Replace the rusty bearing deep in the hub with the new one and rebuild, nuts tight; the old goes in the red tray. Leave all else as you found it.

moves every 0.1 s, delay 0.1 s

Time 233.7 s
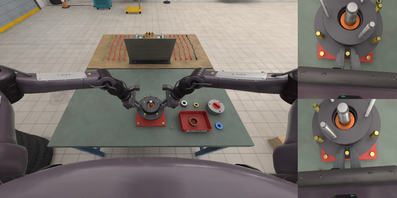C555 R518647341450587499498500600011e602550296 L484647340550587500501499400011e396551298 E500555

hold
hold
R500500500500500501519 L499500501501500499519
hold
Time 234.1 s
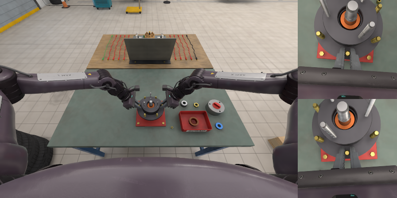C555 R518647341450587499498500600011e602550296 L484648340549587500501499400011e396551299 E500555

hold
R500499500500500500500
hold
hold
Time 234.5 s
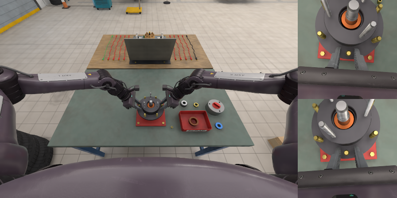C555 R518648342450587499498500600030e602551297 L484648342550586501501500400030e397552299 E500555

R500496498 L499498498500500501500
R500488499 L491494498500499504500
R500478499 L481489499500499508500e499484501
R500463499 L465483499500499511500
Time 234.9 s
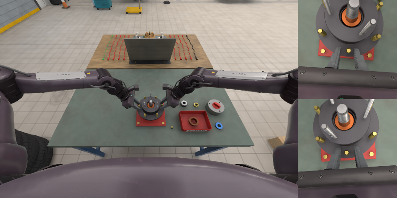C555 R518644342450587499498500600030e602550297 L481646342546589501502500400030e396551299 E500555

R500453499500500500532 L452478499500498513500
R500452499 L444477498499498513500
R501459499500500499500 L443476498499498512500
R509477502500501495500 L442477498499499512500
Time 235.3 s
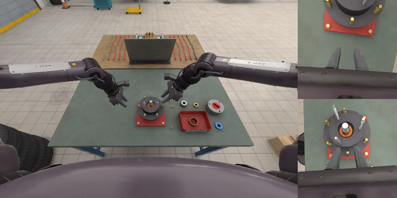C555 R518626342450587500498500600030e606542294 L460638342529596502505500400030e391542294 E500555

R520496507500502490500 L442477499499499513500
R532515512499502488500e490492507 L444478499499498513500e494482488
R541528515499502487500e491497508 L448480499499498513500
R545535516500502488500e490504509 L462485499499499512500
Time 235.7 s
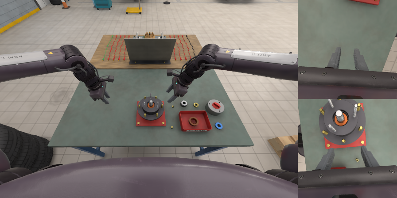C555 R529627347463593500501500600062e605537294 L436628342511599501507501400030e385534286 E500555

R545537516500502488500 L478491499499499510500
R544538516500503488500 L490495499499499506500
R543539515500503488500
R541538514500502488500
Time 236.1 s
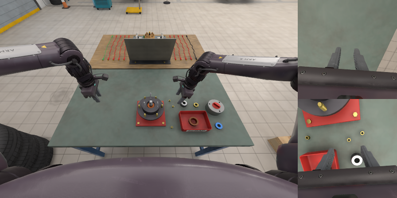C555 R548644354481598500505501600062e600540298 L427625342500600500509500400030e385530285 E500555

R537534513500502488500e485520513
R527523509500502489500e485518511
R516513504500501492500
R507505501500501495500
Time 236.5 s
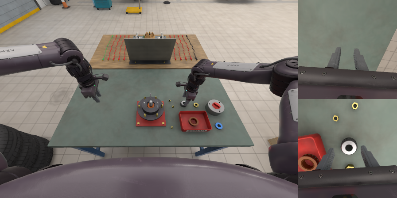C555 R562657359497600500508500600062e595547302 L427625341500600500509500400030e385530285 E500555

R502501499
hold
hold
hold
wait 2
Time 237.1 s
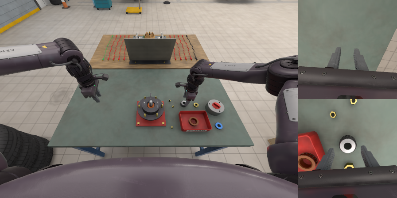C555 R563658359500600500509500600062e593548303 L427625342500600500509500400030e385530285 E500555

hold
R500510499
R500521500
R501522499
R501516499
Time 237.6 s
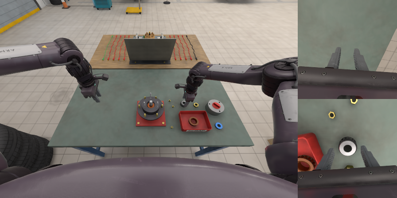C555 R563663360500600500509500600062e592551305 L427625342500600500509500400030e385530285 E500555

R500508499
hold
hold
R501499498501500500460
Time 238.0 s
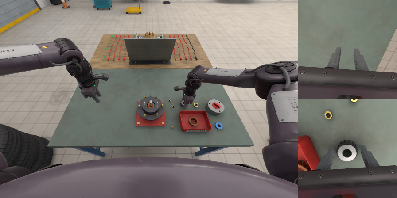C555 R563667360500600500509500600062e590553305 L427625341500600500509500400030e385530285 E500555

R501499499501500500460
R500499499500500500460
hold
R500499499500500500460
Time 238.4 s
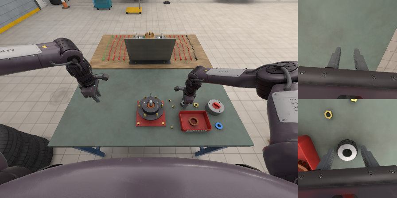C555 R563667360500600500509500600058e591553305 L427625342500600500509500400030e385530285 E500555

R500499499500500500490
R500499499500500500490
R500499498500500500490
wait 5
R500489499500499500500
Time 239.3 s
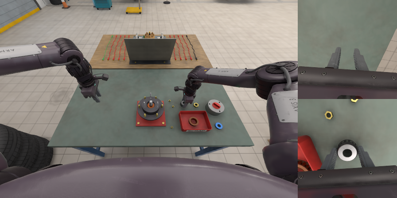C555 R563667360500600500509500600049e591553305 L427625341500600500509500400030e385530285 E500555

R499479498500498500500
R493470497500495500500
R485465494500492500500
R479464493500492500500
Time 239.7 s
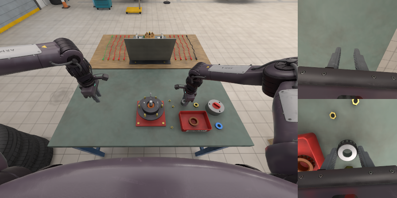C555 R562660359500600500505500600049e592549304 L427625341500600500509500400030e385530285 E500555

R475466491500493500500
R472468491500492500500
R471469490500492500500
R469471490500493500500
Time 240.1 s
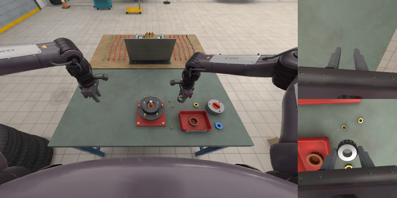C555 R551645356500600501492499600049e592540303 L427625342500600500509500400030e385530285 E500555

R468472489500493500500
R468473489500492501500
R467474489500492500500
R467476489499493500500
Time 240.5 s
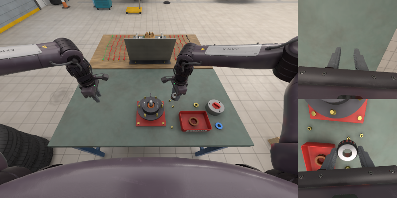C555 R537633352500600501481499598049e588534305 L427625342500600500509500400030e385530285 E500555

R466476489500493500500
R465478488500492500500
R464479488500491500500e475487505
R464482488500491500500e473489505
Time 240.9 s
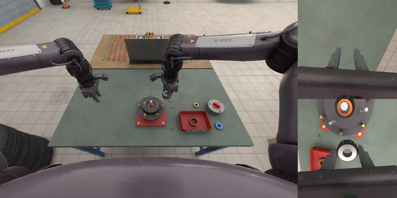C555 R522623347500600500469500595049e580529307 L427625342500600500509500400030e386530285 E500555

R464486488500491501500e472489504
R469493489500491501500e472487502
R475499491500491500500
R484507494500492500500
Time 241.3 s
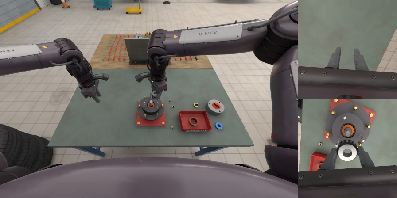C555 R507618343500600500456500590049e569523308 L427625342500600500509500400030e386530285 E500555

R492514496500494501500
R498518498500497501500
R501517499
R502509499
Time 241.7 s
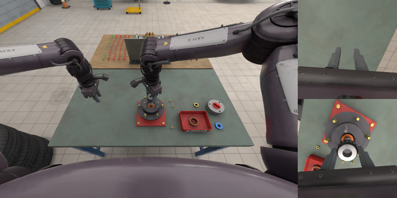C555 R501623341500600500448500586049e564525310 L427625342500600500509500400030e386530285 E500555

R501502498
hold
hold
hold
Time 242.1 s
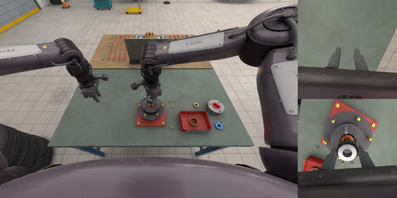C555 R501626341500600500448500586049e564527310 L427625341500600500509500400030e386530285 E500555

hold
R502498500
hold
hold
hold
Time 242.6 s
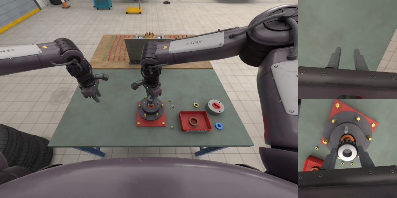C555 R502626341500600500448500586049e564527310 L427625342500600500509500400030e386530285 E500555

R501505498
R501511499
R501515499
R501517499500499500500
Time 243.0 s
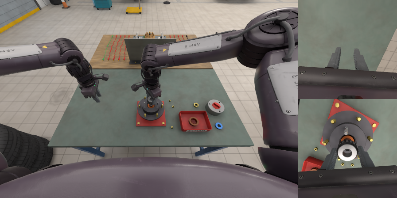C555 R502629341500600500449500586049e563528311 L427625342500600500509500400030e386530285 E500555

R501520499500496500500
R501520498500492500500
R501515498501492500500
R501510499501495500500
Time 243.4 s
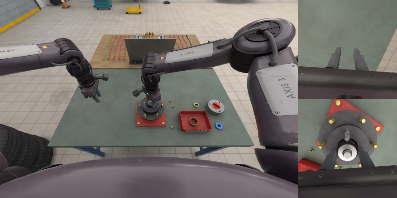C555 R502638341500600500442500581049e561533312 L427625342500600500509500400030e386530285 E500555

R501505499500503500500
R501500499500510500500
R502500498500508500500
hold
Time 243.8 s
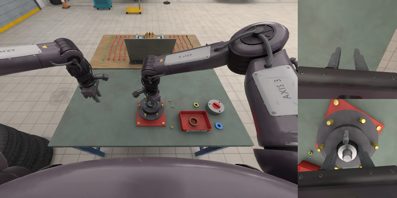C555 R501640342500600500447500585049e561535313 L427625342500600500509500400030e386530285 E500555

R502500499500501500500
hold
R502501499500500500513
hold
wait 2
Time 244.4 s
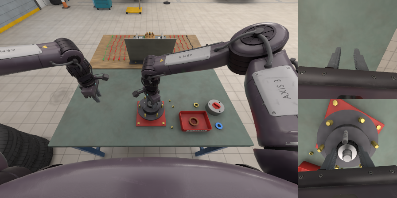C555 R502640342500600500448500585049e561535313 L427625342500600500509500400030e386530285 E500555

hold
hold
R500497498
R500487498
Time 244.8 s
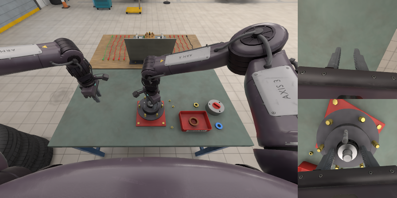C555 R502640341500600500448500585062e561535313 L427625342500600500509500400030e386530285 E500555

R501475499
R501463499
R502457499500501500480
R505465499500506500500
